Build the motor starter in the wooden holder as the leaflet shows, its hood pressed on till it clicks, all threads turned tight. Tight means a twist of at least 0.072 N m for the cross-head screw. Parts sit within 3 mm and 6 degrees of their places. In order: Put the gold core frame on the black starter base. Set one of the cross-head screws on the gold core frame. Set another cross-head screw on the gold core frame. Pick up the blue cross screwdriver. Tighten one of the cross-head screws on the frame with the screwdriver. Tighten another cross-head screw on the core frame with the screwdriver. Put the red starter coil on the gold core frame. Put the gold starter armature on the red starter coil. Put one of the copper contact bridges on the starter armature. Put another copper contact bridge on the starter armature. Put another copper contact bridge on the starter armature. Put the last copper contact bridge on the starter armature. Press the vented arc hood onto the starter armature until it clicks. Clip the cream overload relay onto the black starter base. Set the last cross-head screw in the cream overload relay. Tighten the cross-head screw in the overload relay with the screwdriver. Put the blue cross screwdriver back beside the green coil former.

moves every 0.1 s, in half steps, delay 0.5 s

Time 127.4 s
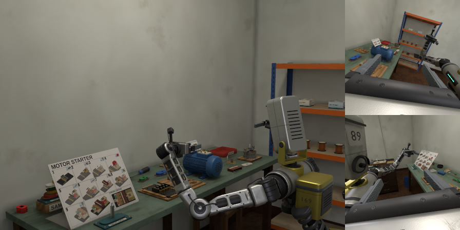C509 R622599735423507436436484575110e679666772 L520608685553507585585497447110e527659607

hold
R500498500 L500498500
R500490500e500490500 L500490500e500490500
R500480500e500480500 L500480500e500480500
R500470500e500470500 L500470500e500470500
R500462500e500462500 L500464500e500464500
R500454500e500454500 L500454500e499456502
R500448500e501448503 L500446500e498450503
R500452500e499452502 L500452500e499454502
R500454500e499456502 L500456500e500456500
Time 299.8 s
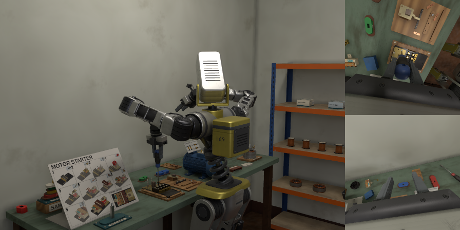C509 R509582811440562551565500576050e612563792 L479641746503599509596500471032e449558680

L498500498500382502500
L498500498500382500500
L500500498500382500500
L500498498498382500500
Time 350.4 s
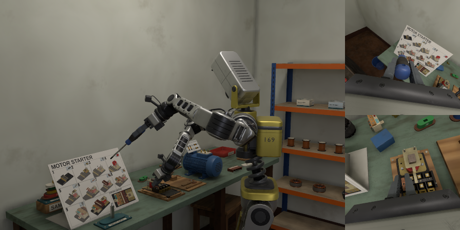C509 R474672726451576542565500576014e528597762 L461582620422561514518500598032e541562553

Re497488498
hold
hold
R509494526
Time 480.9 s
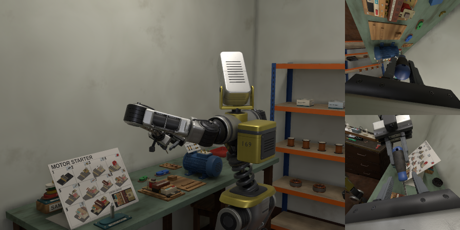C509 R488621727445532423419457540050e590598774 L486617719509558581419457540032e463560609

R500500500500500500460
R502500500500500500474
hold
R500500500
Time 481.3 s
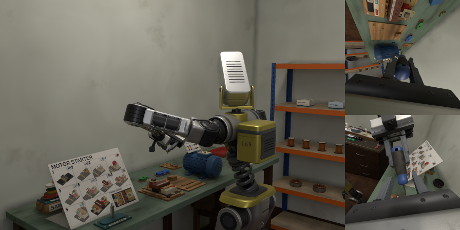C509 R487622726445532423419457540035e589598774 L486617719509558581419457540032e463560609

hold
hold
L498500500500500502524
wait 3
L501494492
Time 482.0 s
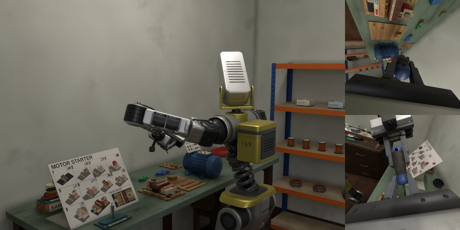C509 R487622726445532423419457540025e589598774 L486617719510558581419457540032e463560609

L498484478e514468479
L497472462e528436470
L498466452e545412467
L497470456e547424470
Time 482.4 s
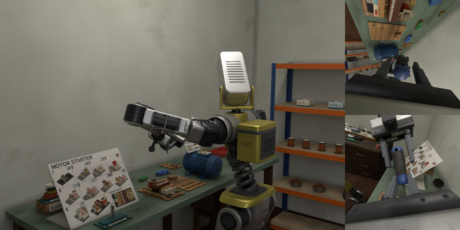C509 R487622726445532423419457540025e589598774 L486617719509558581419457540056e463560609

L498484476e527460484
L498496494500500500500e508490497
hold
L500500502
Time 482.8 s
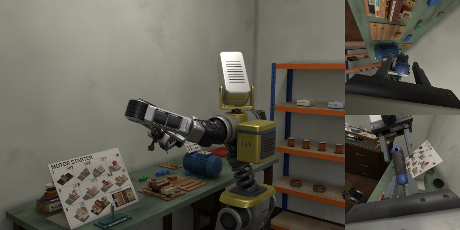C509 R487621726445532423419457540025e589598774 L485612712509558581419457540056e469549604

hold
hold
L486492495490474501500e491520489
L471482490480446500500e492514495
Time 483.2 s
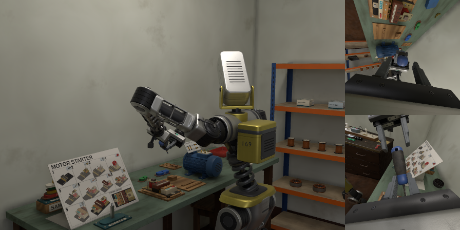C509 R487622726445532423419457540025e589598774 L485610709509558581419457540056e472544601

L461472483476430500500e503490516
L464472475472422498500e509470541
R500494502 L464470469470416496500e519450560
R500482502 L465470465469412490500e533436571
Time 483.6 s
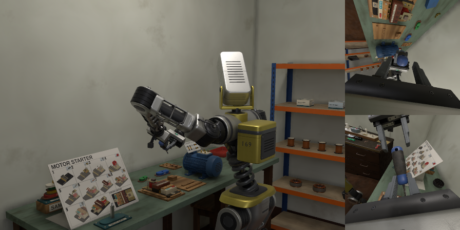C509 R487622726445532423419457540025e589598774 L485610709508559580419457539056e471545601

R500468500 L469470463471412486500e538438573
R502456500 L473472464473412482500e537452569
R500452500 L475472464476412478500e529468562
R500458500 L477474466480412474500e520484554
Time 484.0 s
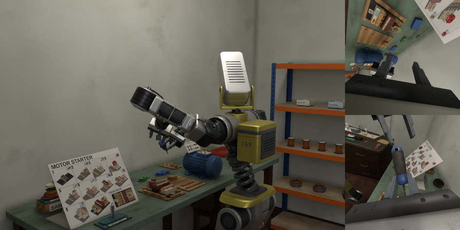C509 R487622726445532423419457540025e589598774 L477605705470573562408462500056e473540608

R500468498 L480476468484412471500e510494545
R500484498 L484478471488412469500e503502536
L486478473493414467500e496508526
L486478475499414468500e489514513
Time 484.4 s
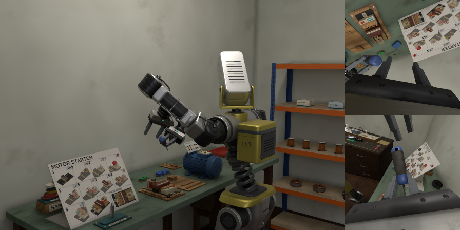C509 R487614726445532423419457540025e589594775 L471598697453586519420467450056e480529622

L488480479503414468500e484516501
L487482483509412469500e481518488
L487484487512412471500e470528470
R500500500 L483486489516414473500e470532453
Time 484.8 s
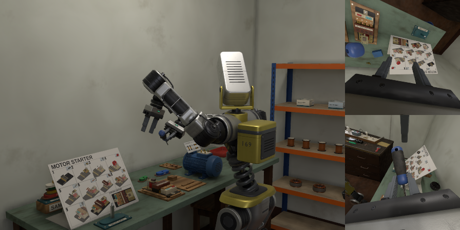C509 R487609726445532423419457540025e589592775 L467593691473595483459473413056e481529629

L481488490520414475500e469536437
L481488492526412480500e474536422
L478490494527412482500e479540408
L474490496529414486500e486548403
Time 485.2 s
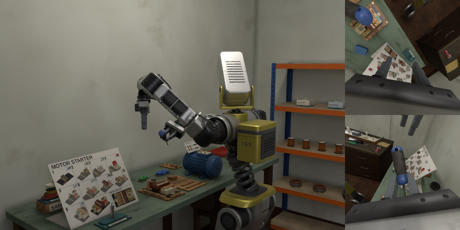C509 R487609726445532423419457540025e589592775 L464589687509598481515480403056e477534627

L470492496531414490500e498546400
L468494495532412497500e510544398
L466494493532412501500e513548407
L463494491532412505500e517550415
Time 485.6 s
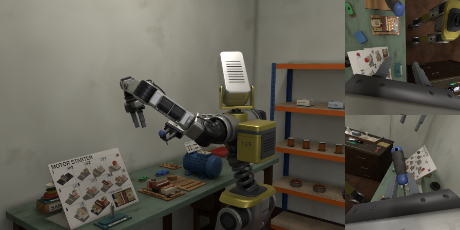C509 R487609726445532423419457540025e589592775 L460586685530595510568486428056e471542611

L459496489529412510500e520546427
L457498485527412514500e516542447
L457498481527412518500e509538467
L456496478524412522500e501520488
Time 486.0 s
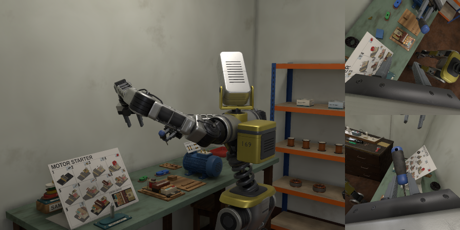C509 R487609726445532423419457540025e589592775 L453584684512585551599493489056e472552590

L462494479521424520500e496502506
L479494488513456513500
hold
hold
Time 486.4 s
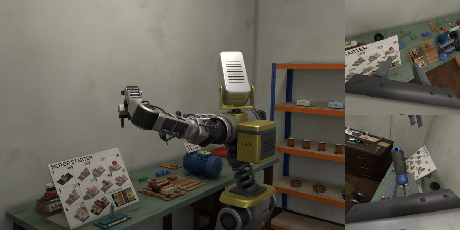C509 R487609726445532423419457540025e589592775 L444584681466572561587499549056e475561578

hold
hold
hold
L498500502
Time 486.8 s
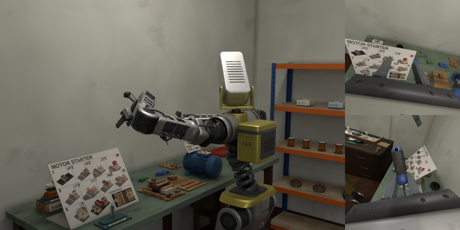C509 R487609726445532423419457540025e589592775 L439583678440561551565500576056e475561579

hold
hold
hold
B501500501
B502500507
